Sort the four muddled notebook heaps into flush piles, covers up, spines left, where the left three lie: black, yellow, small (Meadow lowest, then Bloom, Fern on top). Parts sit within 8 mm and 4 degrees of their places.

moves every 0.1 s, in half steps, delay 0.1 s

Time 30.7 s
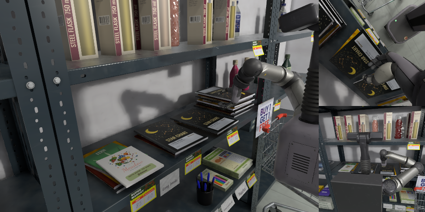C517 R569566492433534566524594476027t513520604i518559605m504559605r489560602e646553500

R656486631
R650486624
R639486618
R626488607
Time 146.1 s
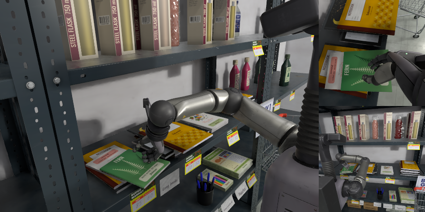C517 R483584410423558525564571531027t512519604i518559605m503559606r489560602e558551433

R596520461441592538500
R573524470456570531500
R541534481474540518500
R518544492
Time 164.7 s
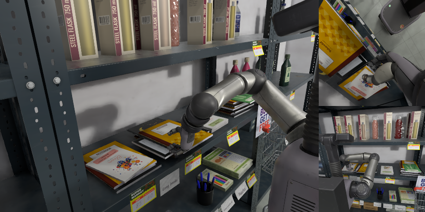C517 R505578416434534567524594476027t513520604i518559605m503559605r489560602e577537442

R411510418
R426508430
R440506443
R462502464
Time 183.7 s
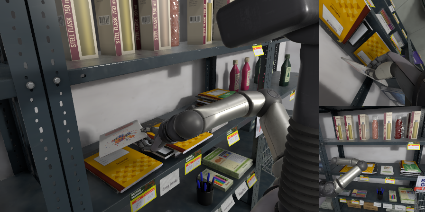C517 R484565409432490572493600507005t512536604i517551605m503555604r489557601e575546412

R466500442502570501500e354436416
R471508434504574501500e363432387
R480518422507576503500e370434362
R493536410514580503500e376454347
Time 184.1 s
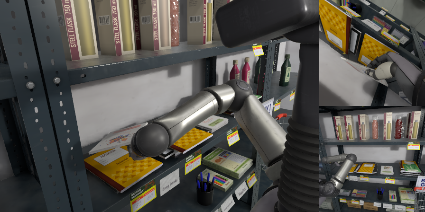C517 R479566400467490594497599509005t512536604i517551605m503555604r489557601e549535400

R502552404518578503500e384480341
R506562415519566501500e404500357
R507566434513550500500e429514388
R506572462499528502500e456518434
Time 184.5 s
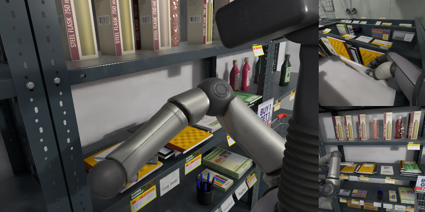C517 R480572387507483598502598517005t512536604i517551605m503555604r489557601e529530374

R506578485485512505500e476518478
R504572500476504506500e489516511
R503560503474500505500t504519491i500487495m501496499
R501538503482500504500
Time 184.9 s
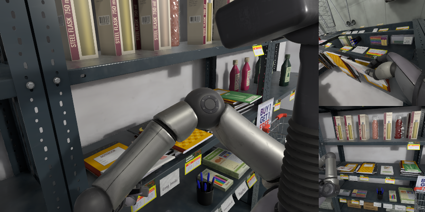C517 R481586381524486596503599514005t512536604i517551605m503555604r489557601e523533367

Rt503514494i500490497m500497499
Rt501504498i500497499m500499499r500499500
Rt500499500i499501500m499501500r500501500
Rt500497500i499502500m500503500r500502500
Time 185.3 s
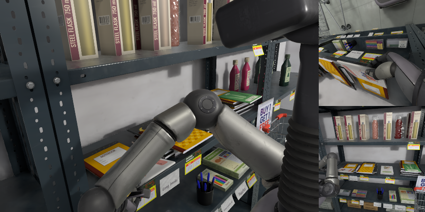C517 R481592381525494597501600506004t513536603i517551605m503555604r489557602e523534370

Rt500497500i499503500m500504500r500504500
Rt500496500i500504500m500505500r500505500
Rt500488501i501507500m500506501r500507500
Rt500488501i501507500m500503501r500503500
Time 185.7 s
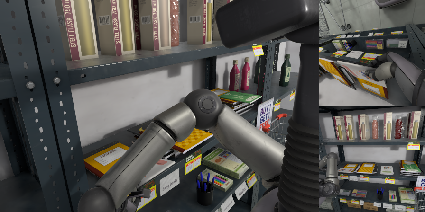C517 R481592381525494597501600506012t512533604i516556606m503559604r489561602e523534370

R500500500t500490501i501505499m500500501r500499500
Rr500496500
Ri500498500
Rr500497500
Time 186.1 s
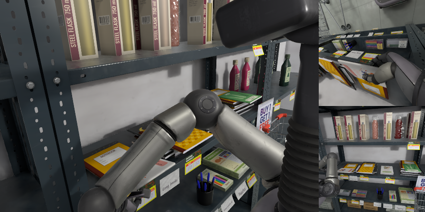C517 R481592381525494597501600506028t512521605i518562605m503562605r489563602e523534370

R501500498497500501500i500497500r500497500
R502502501489500502500i500498500
R503506503477500504500
R504512508460500509500
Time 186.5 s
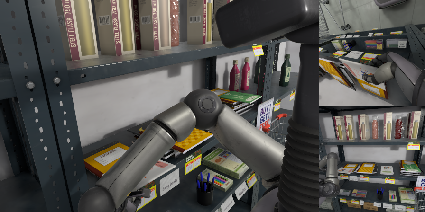C517 R481592381525496597501600504027t512520605i517560605m503561605r489560602e523534370

R503516510446500514500m500498500r501499500
R504518512436500517500
R503520514434500516500
R504516512444500513500
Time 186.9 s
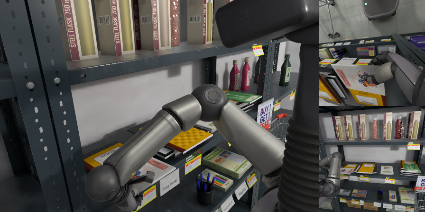C517 R482596383524525594494597476027t512520605i517559605m503560605r490560602e529534381

R502512507457500512500
R498506493476500508500
R495502479
R491500460r499500500
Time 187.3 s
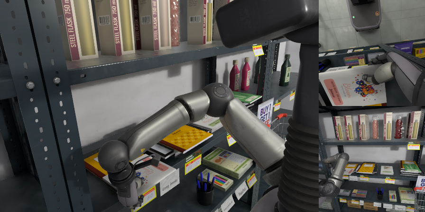C517 R482599384521552583487586450026t512520605i517559605m503559605r490559602e536536392

R489500449
R488500446
R489500455
R494498470
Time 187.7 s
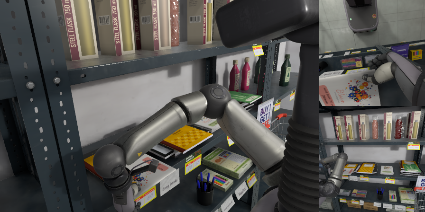C517 R480599376520553582487585449026t512520605i517559605m503559605r489559602e533536388

R497498486498500499500
R500498496
hold
hold
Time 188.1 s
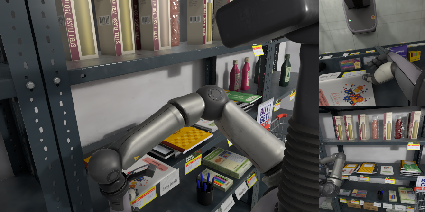C517 R479599373521553582487585448026t512520605i517559605m503559605r489559602e531536386

hold
hold
hold
R503500499
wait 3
R518472492500492500500
R538444484500484500500
